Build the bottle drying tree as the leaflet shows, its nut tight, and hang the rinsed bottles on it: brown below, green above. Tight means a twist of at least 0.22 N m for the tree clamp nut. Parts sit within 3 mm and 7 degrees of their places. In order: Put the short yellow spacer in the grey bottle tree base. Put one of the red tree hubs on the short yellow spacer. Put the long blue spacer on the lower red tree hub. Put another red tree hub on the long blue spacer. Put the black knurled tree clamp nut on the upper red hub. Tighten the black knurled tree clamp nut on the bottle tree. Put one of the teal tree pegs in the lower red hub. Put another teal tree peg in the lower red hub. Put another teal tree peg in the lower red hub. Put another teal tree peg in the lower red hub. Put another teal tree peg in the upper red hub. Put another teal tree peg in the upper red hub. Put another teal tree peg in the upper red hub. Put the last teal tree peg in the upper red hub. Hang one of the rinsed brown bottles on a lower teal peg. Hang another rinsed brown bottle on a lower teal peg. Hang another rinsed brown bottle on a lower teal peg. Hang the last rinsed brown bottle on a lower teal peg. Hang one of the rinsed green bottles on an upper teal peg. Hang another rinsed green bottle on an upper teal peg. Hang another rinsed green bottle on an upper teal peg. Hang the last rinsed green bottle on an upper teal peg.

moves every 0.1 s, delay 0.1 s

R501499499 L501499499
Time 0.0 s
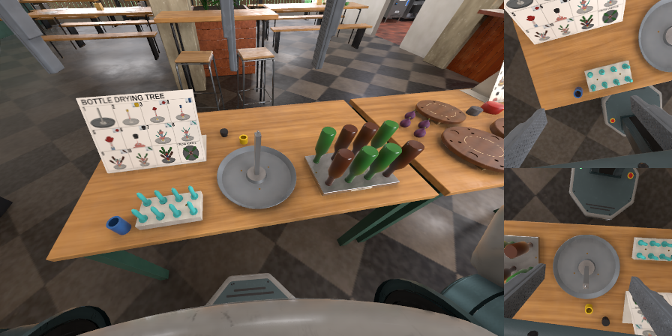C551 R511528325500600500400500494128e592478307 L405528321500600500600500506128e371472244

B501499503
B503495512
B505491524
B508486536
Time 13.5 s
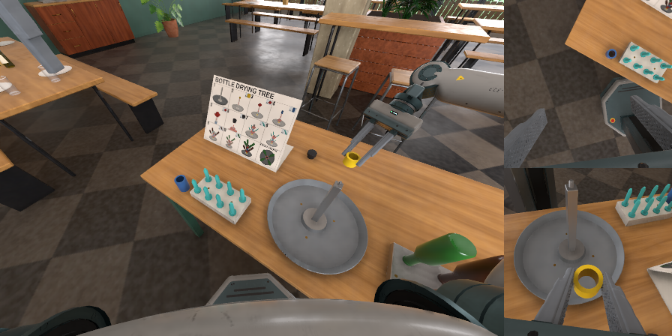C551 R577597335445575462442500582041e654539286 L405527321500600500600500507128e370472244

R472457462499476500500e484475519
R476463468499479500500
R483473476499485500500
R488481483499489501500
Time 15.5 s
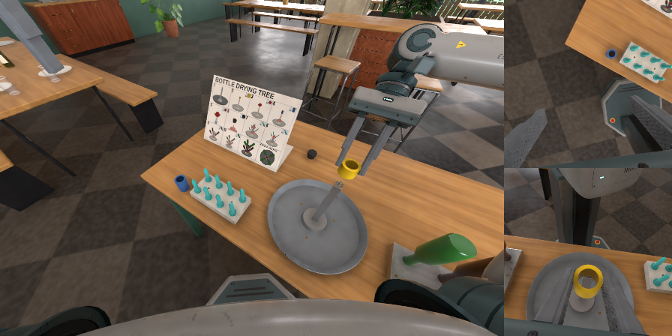C551 R558579310463575444417500555041e648529293 L405527321500600500600500507128e370472244

R491511487e498500502
R496513495
R499513497
R500511499
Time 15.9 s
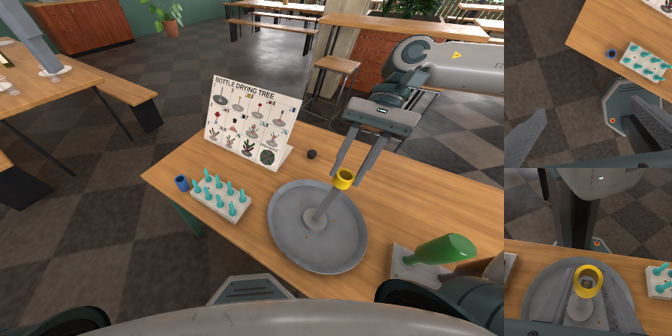C551 R554582305463574444417500555041e648529293 L405527321500600500600500507128e370472244

R500509499
R500506499
hold
hold
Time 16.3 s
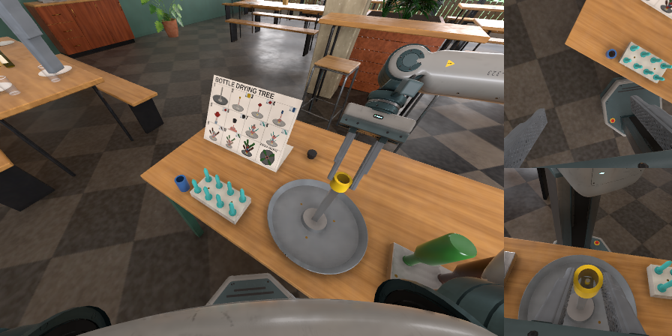C551 R554585305463574444417500555041e648530293 L405527321500600500600500507128e370472244

hold
hold
R500506499
R500514499
R500527499
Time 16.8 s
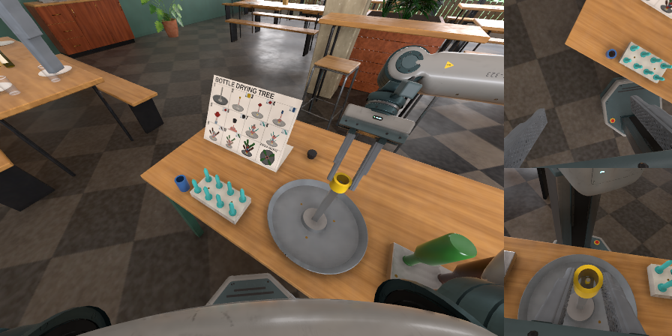C551 R554586305463574445417500555041e649531293 L405527321500600500600500507128e370472244

R500538499
R500548499e499517507
R500553499e498518508
R500555499e497518509
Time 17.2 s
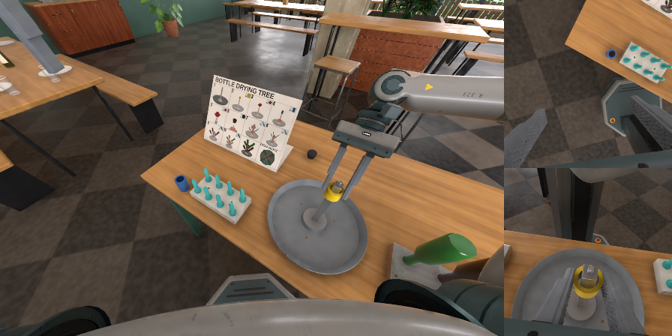C551 R554599305463574444417500555041e648535295 L405528321500600500600500506128e370472244

R500556499e497520509
R500556499e494521511
R500555499
R500552499
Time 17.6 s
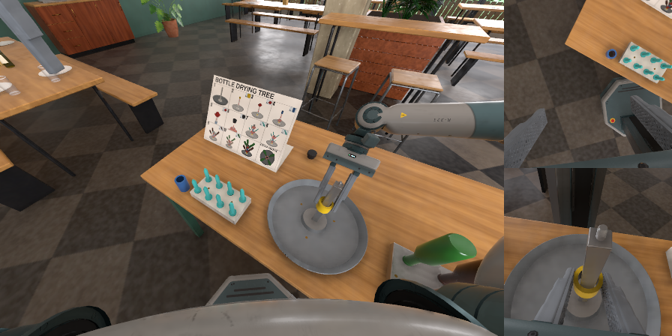C551 R554617305463574444417500555041e647541298 L405527321500600500600500507128e370471244

R500547499
R500538499
R500528499
R501520500
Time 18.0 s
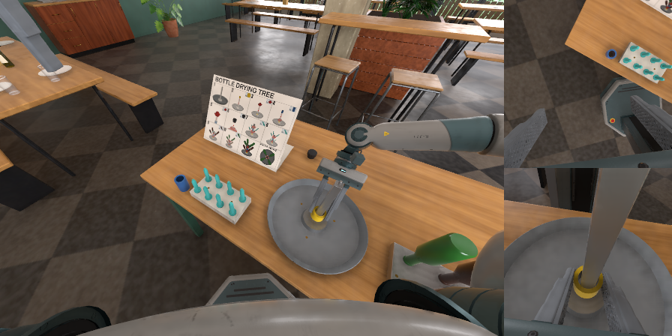C551 R554631305463574444417500555041e646548301 L405527321500600500600500507128e370471244

R500514499
R500508499
hold
hold
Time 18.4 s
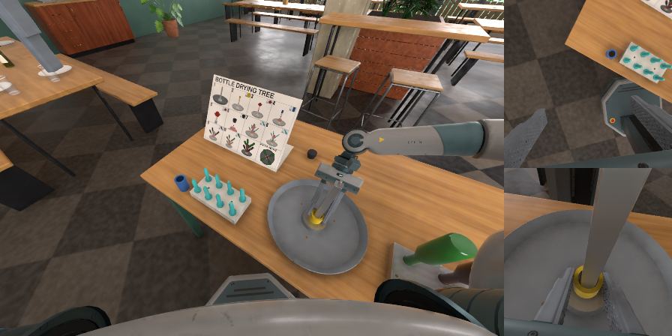C551 R554635305463574444417500555041e645550302 L405527321500600500600500507128e370472244

hold
R500501500500500500517
R501501500
R501500500
R501497500
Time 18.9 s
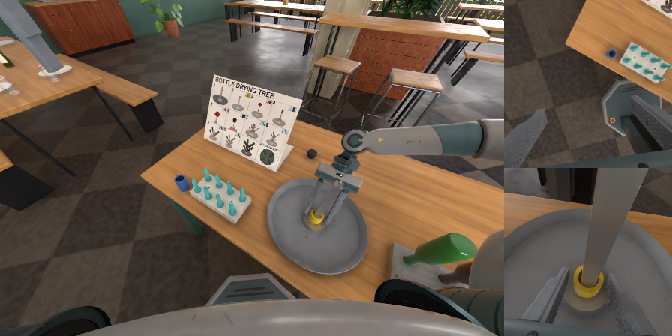C551 R554636306463574444417500555058e645551302 L405527321500600500600500507128e370471244

R502493503e499494501
R505488507
R510478515
R515469523
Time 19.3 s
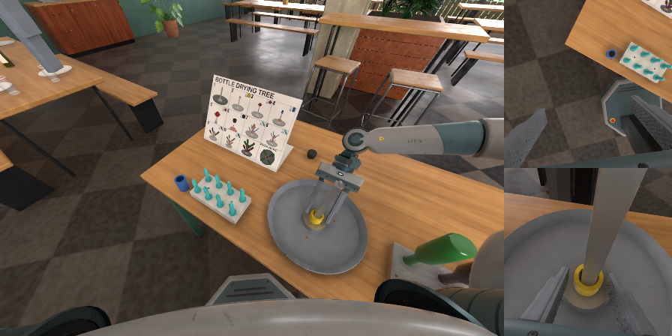C551 R555635306463574444417500555058e645550302 L405527321500600500600500506128e370472244

R516464533501503499500
R515464540501507498500e500483498
R510467552502514496500e497482502
R505471562503520495500e494484506
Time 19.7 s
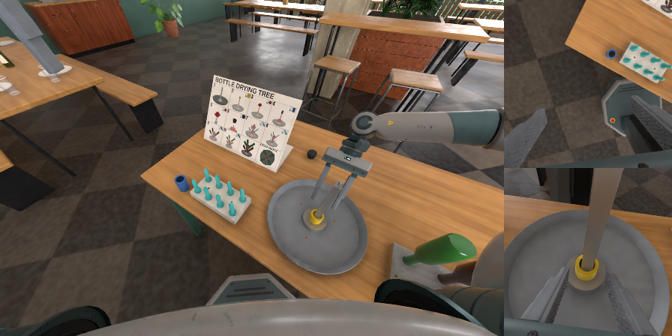C551 R560625316462575446418500558058e646546300 L405527321500600500600500507128e370472244

R501475571504525493500e491485510
R499478575505528493522e488485513
R499480577505529493500e487483513
R498480578505530494500
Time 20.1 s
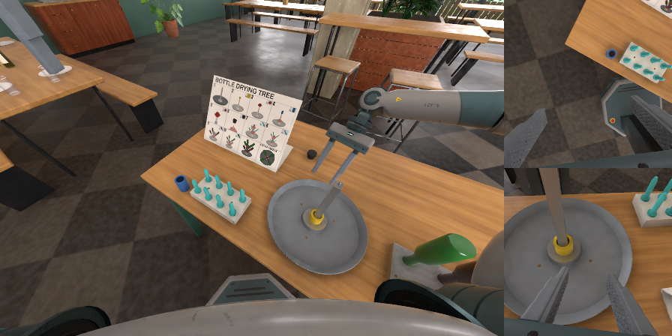C551 R561617337455579458435503576068e644541302 L405528321500600500600500506128e370472244

R498480579504531495500
R497480579504532497500
R497481579503532498500e481489518
R497481579503532500500e479490520
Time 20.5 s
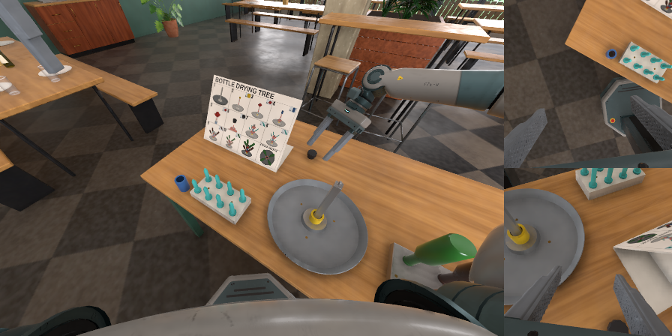C551 R561610362449583478463503593080e639536307 L405528321500600500600500506128e370472244

R498480579503532501500
R498479580503532502500
R498479580503532503500
R498479580503532504500e473496523
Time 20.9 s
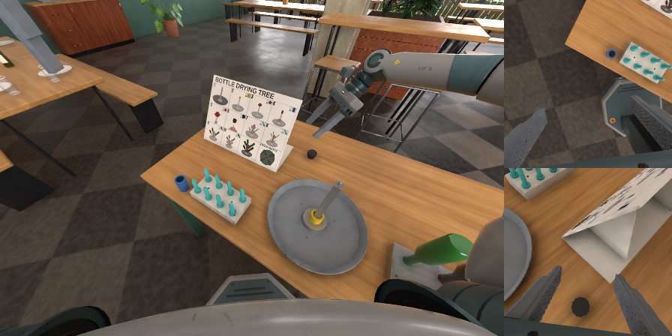C551 R560604388445583498497501600080e633533313 L405527321500600500600500506128e370472243

R498479579503531505500e470496524
R499480577503531505500
R499482571503529505500
R500484562502525505500
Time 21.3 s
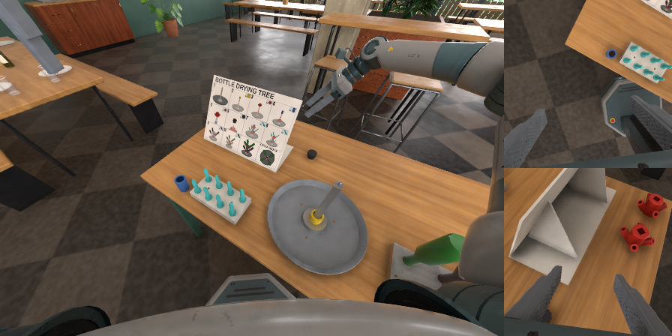C551 R560598413444581518531500595080e624532320 L405528321500600500600500506128e370472243

R500487546502519504500
R500491532502514503500
R500494517
R500497508
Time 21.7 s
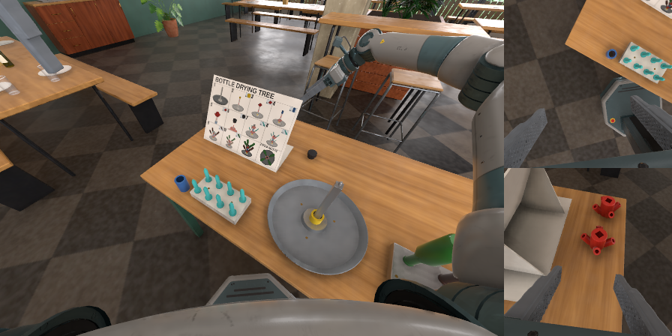C551 R560594430446578532552501585080e617532325 L405528321500600500600500507128e370472243

hold
hold
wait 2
R500498499 L500498499
R500494499e497496502 L500495498e501495503
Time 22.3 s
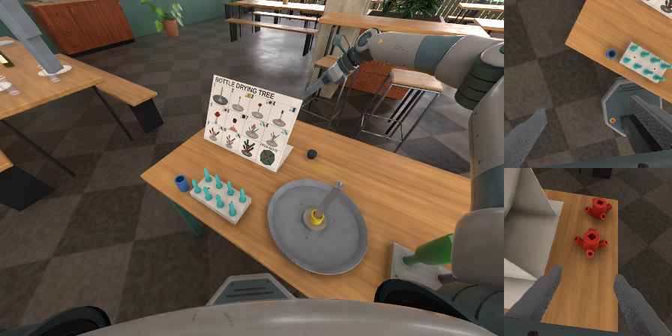C551 R560593432447577535555500583080e616532326 L405527321500600500600500506128e370472243

R500489499e497491502 L500490498e501490503
R500483498e497484502 L500483498e500483503
R500477498e497479502 L500477499e500478504
R500471498e497475502 L500471499e501473504
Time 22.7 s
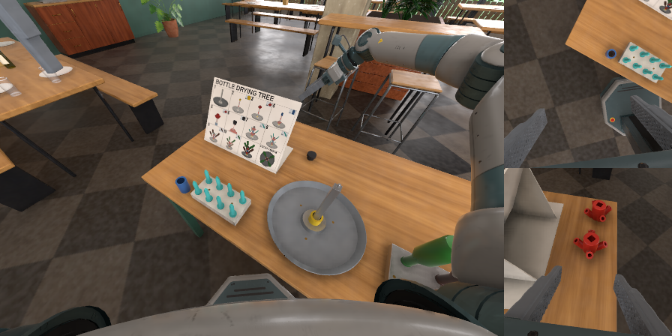C551 R560593432447577535555500583080e616533326 L405527321500600500600500506128e370472243

R500466499e497472502 L500467499e503470503
R500464499e496471502 L500465499e503469503
R500466499e497471502 L500467498e502470503
R500469498e497472502 L500469498e501471503
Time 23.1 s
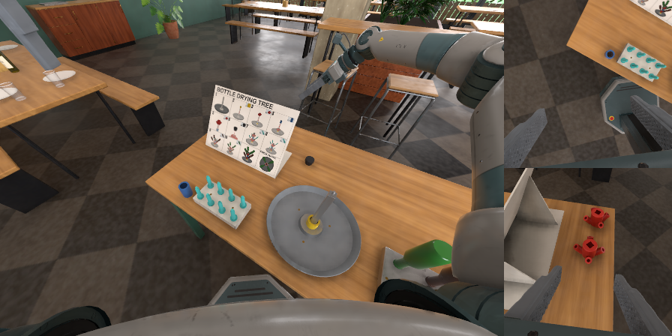C551 R560592432447577535555500583080e616532325 L405526321500600500600500507128e371472243

R500471498e497473502 L500471498e501471503
R500470499e497474502 L500470499e501471503
R500469499e497473502 L500470499e502471504
R500471499e497474502 L500471499e501472504
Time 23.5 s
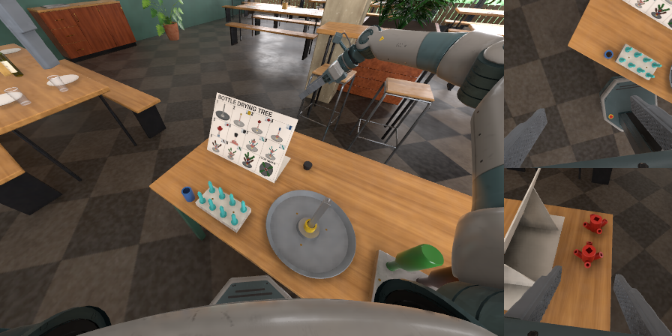C551 R560591432447577535555500583080e616532325 L405526321500600500600500507128e371472243

R500472498e497474502 L501472498e501472504
R500472498e497474502 L500472498e501472503
R500472498e497475502 L500472498e501472503
R500472499e497475503 L500473499e501472503
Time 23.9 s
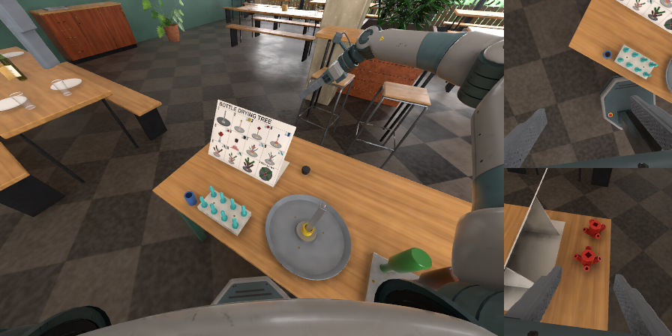C551 R560591432447577535555500583080e616532325 L405526321500600500600500507128e371472243

R500472499e497475503 L500472499e501472504
R500471499e497475503 L500472499e501472504
R500471499e497474502 L500471498e501472504
R500471498e497474502 L500472498e501472503
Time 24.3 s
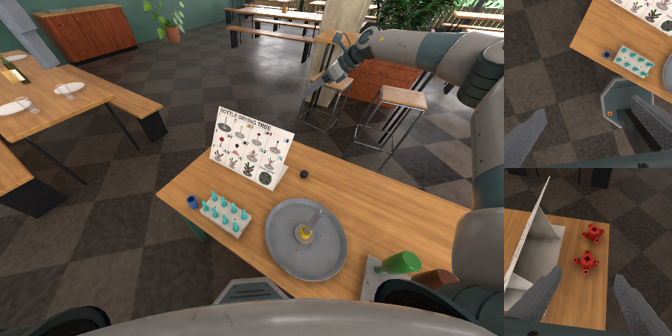C551 R560592432447577535555500583080e616532325 L405526321500600500600500507128e371472243

R500470498e497474502 L500471498e501472503
R500470498e497474502 L500471498e501472504
R500470499e497474503 L500471499e501472504
R500471499e497474503 L500471499e501472504
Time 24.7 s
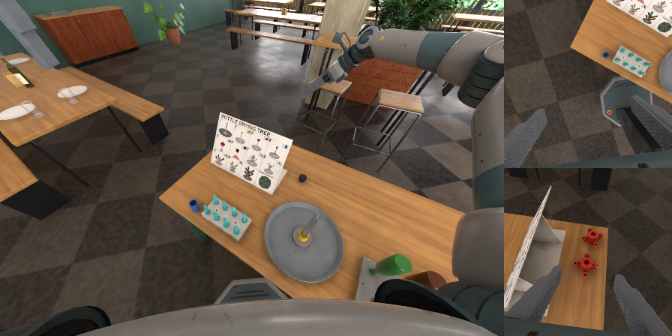C551 R560591432447577535555500583080e616532325 L405526320500600500600500506128e371472243

R500472499e497475503 L500472499e501472504
R500475498e497476503 L500475498e500473504
R500479498e497479503 L500480498e499475504
R500485498e497485503 L500486498e499482504
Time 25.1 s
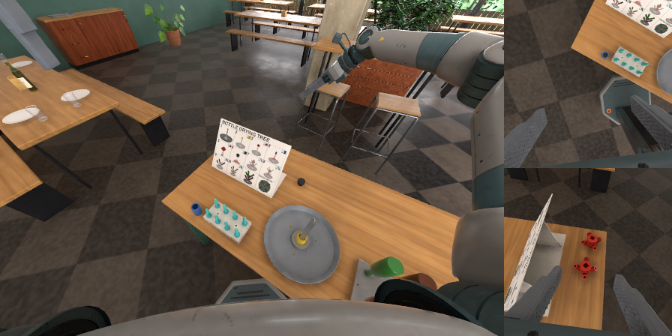C551 R560592432447577535555500583080e616532325 L405526320500600500600500506128e371472243

hold
hold
hold
hold
B503503504
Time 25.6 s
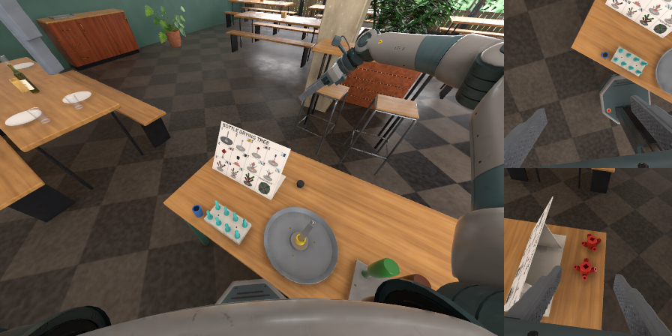C551 R560593432447577535555500583080e616532325 L405528320500600500600500506128e370472243

B511512512
B521523524
L493502503 B530533534
B536540541
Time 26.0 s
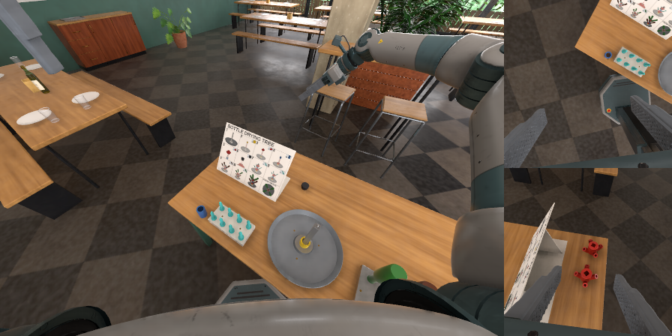C551 R560593433446576536555500583080e613532328 L404527321499600500600501506128e367472245

B539544544
B539544544
B534539540
B527530532
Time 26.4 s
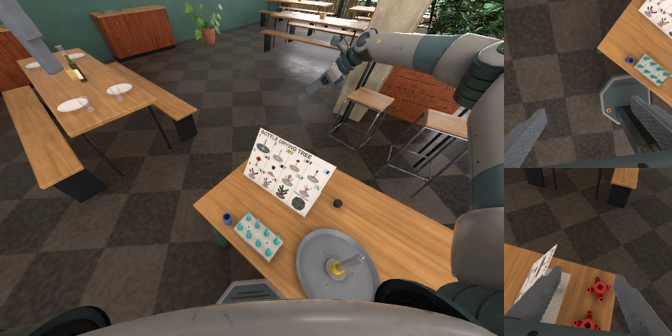C551 R560594432447577535555500583080e617532324 L405528321501600499600499507128e371472241

B517519521
B508508509
hold
hold
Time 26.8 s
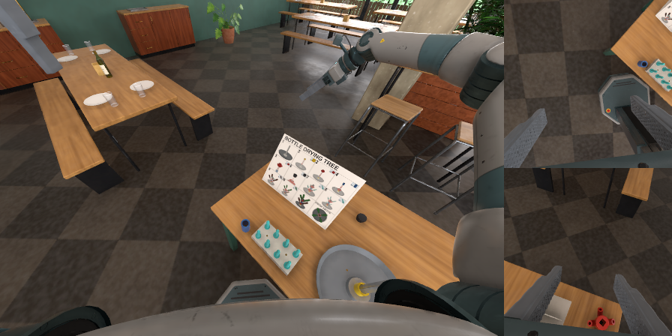C551 R562593431447577535555500583080e619531324 L406528320501600500600499506128e373471241

hold
hold
hold
hold
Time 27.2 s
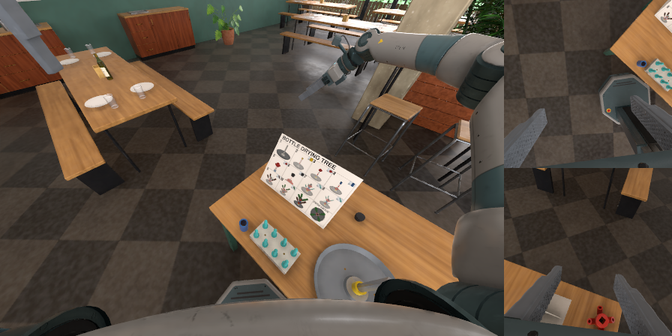C551 R560593432446577535555500583080e615532326 L405527321500600500600500506128e369472243

hold
hold
hold
hold
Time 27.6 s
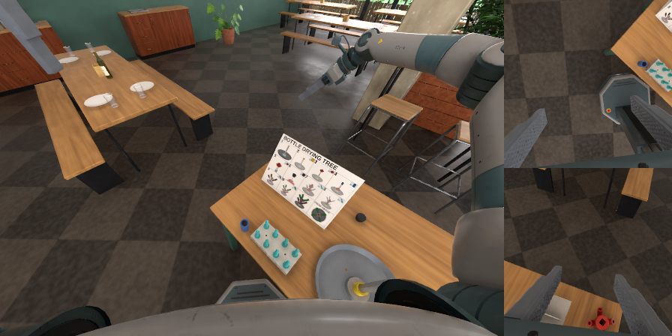C551 R560593432447577535555500583080e616532325 L405528320500600500600500506128e370472243

hold
hold
hold
R503504497500502500500
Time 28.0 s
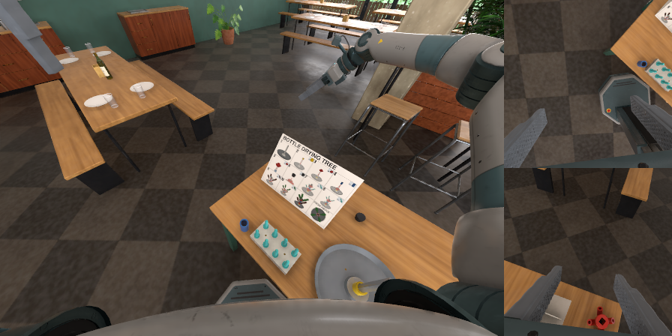C551 R560593432447577535555500583080e616532325 L405528321500600500600500506128e370472243

R507510495499504500500
R514523493498508499500
R519535491497511498500
R524547489496515498500
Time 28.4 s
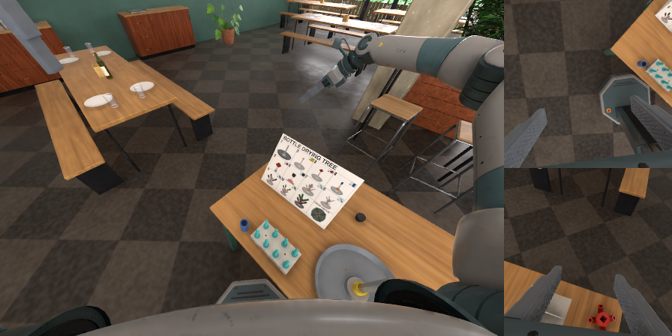C551 R562596432448577536558501581080e618532324 L405528320500600500600500506128e370472243

R529555486496517497500
R531559485495519497500
R532560484495519497500e513517493
R532561484495520497500e513526495
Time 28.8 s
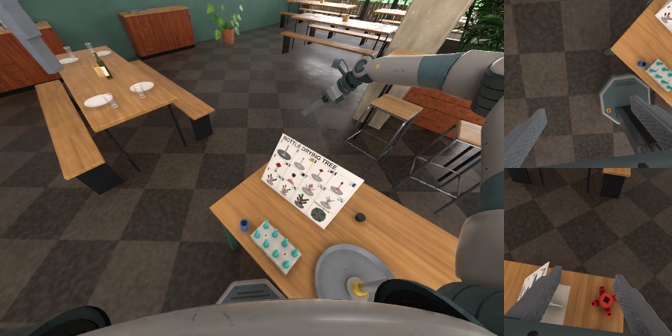C551 R570613428457581541572502570080e623534321 L405528321500600500600500506128e370472243

R532562484495520497500e514532493
R533561484495520497500e511532495
R532561484495519497500e507531497
R533560484495520497500e505531498
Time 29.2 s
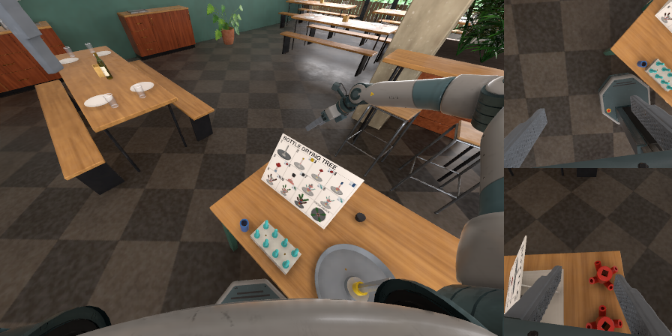C551 R581633424469584544585503552080e627542319 L405528321500600500600500506128e370472243

R532561484496520497500e502532499 Le501499503
R532561484496520497500e501535499
R532561483496520497500e498534501
R532560483495519497500
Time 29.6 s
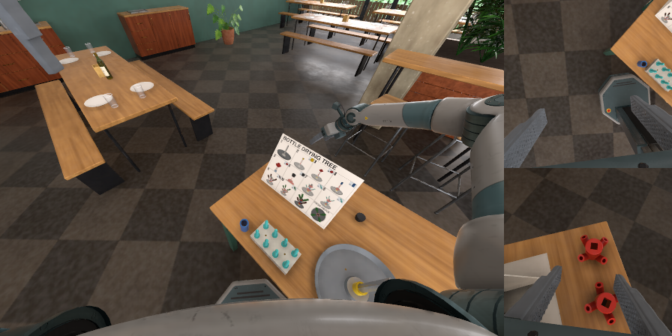C551 R591653419482587545595503532080e629552318 L405528321500600500600500507128e370472243

R531558484495519497500e493535502
R528552485496517497500
R524544487497515498500
R518532490498511498500
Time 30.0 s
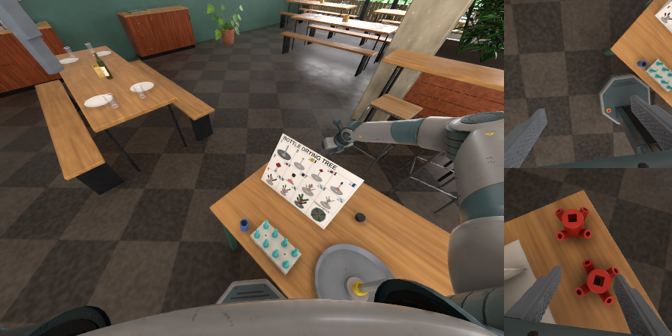C551 R601672414494590543599502512080e628563318 L405528321500600500600500506128e370472243

R512522493498507499500
R506512495499504499500
R503505497
hold
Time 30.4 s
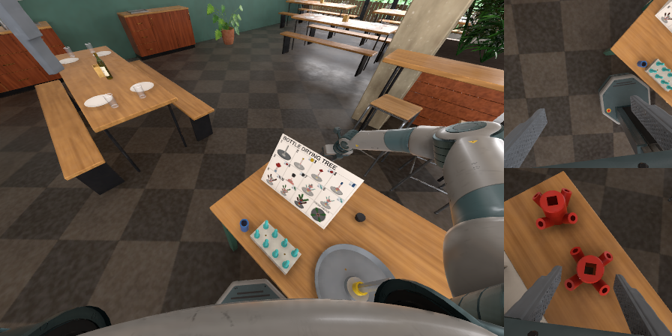C551 R606681412499591541600501502080e626568318 L405528321500600500600500506128e370472243

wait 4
R500498498
hold
hold
hold
R500503500
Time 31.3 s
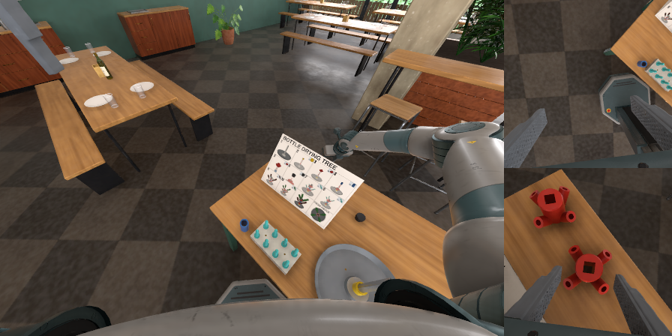C551 R606682411500591541600500501080e627568318 L405528321500600500600500507128e370472243

R500508503
R500518507
R500525511500501500500
R500530513
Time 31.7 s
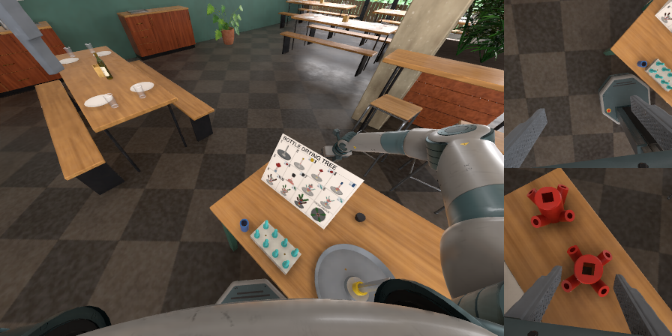C551 R606685413499591541600500501080e625570319 L405528321500600500600500506128e370472243

R500529513
R500524510
R500516507
R500509503
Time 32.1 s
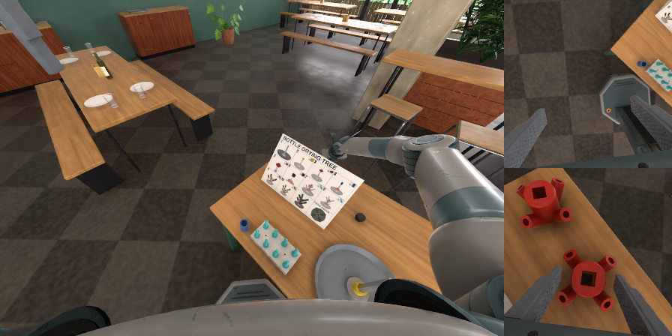C551 R607694417500592540600500500080e618580322 L405528321500600500600500506128e370472243

hold
hold
hold
hold
R500498498500500500460
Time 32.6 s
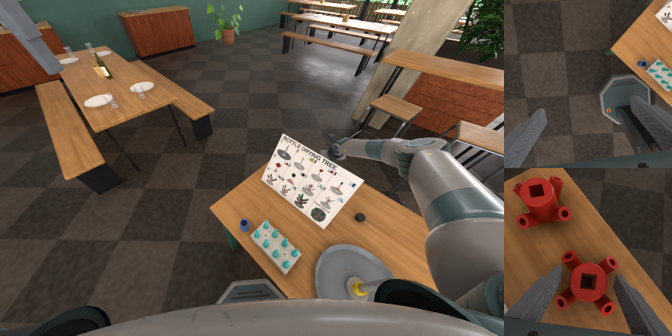C551 R606696418500591541600500500080e615583322 L405528321500600500600500506128e370472243

R500498498500500500460
R500498498500500500475
hold
R500498499
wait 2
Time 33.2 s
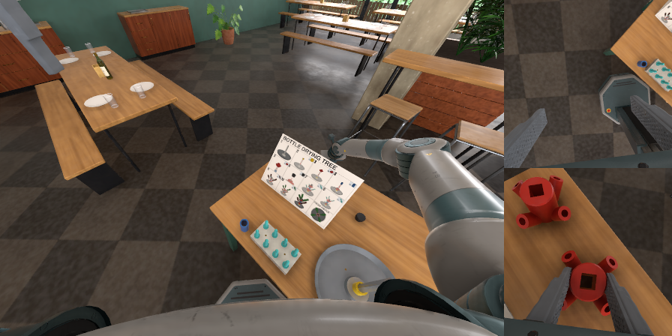C551 R607696418500591540600500500051e615583322 L405528321500600500600500506128e370472243

hold
R500491499
R500482499
R500465499
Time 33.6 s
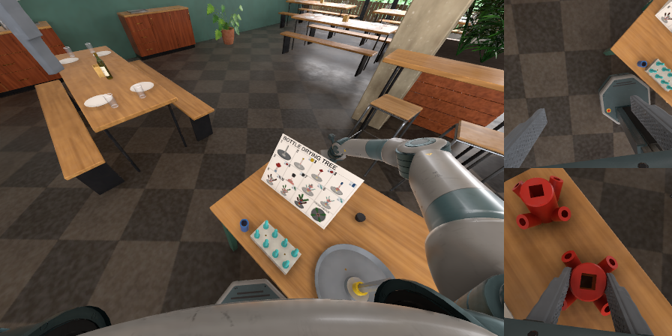C551 R607695418500591541600500500051e615583322 L405528321500600500600500506128e370472243

R499451497
R498438496500498499500
R497433492499495499500e524453494
R493432484497486498500e526453489
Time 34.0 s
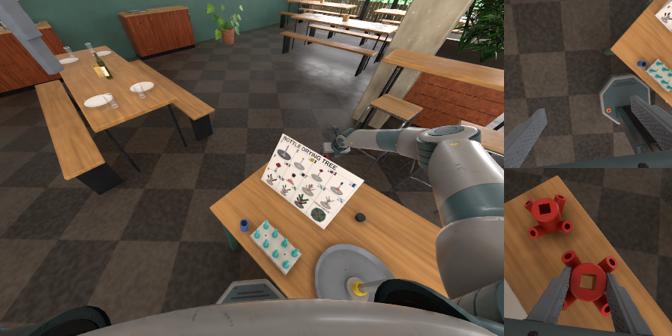C551 R606681418500591541600499501051e621573321 L405528320500600500600500506128e370472243

R489432475495478496500
R486436468493471495500
R485439464493468494500
R484443463492466495500
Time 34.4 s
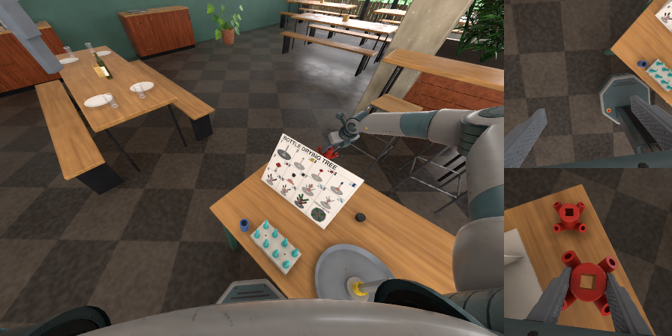C551 R603660411496593536597495524051e631557316 L405527321500600500600500506128e370472243

R485446462492466494500
R485449462492465494500
R484450462492465494500
R485453462492465495500e508477489
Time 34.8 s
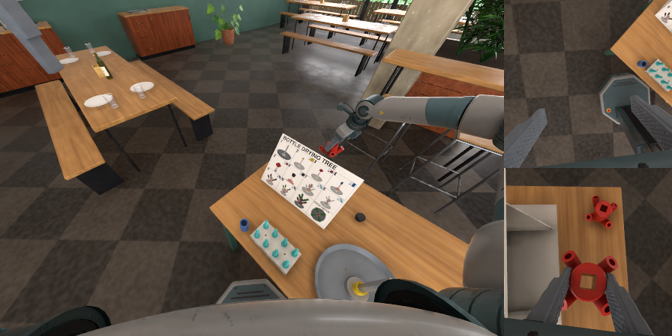C551 R599643399491596526581492558051e637548310 L405527321500600500600500507128e370472243

R485454462493465495500e506478491
R485457462493465496500e505479491
R485460462493465497500
R485463461493465498500
